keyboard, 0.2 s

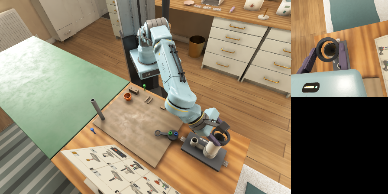R 201 511 210, 63 63 -45, -58 0 -81, 59. Camera 701, -6 77 63, 100 8 0

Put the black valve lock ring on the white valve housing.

> f11 j1 x9
